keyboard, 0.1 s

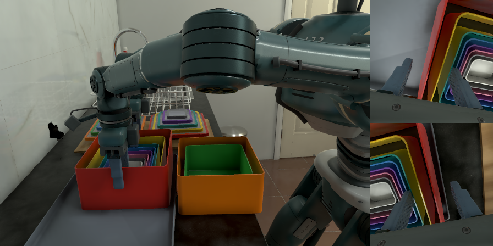R -150 325 808, 0 100 -1, -1 1 100, 59. L -149 325 592, 0 100 1, -1 -1 100, 59. Base. Camera 415, -1 33 94, 100 3 0

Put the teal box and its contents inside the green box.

R> r12 x1 L> r12 s1 x1
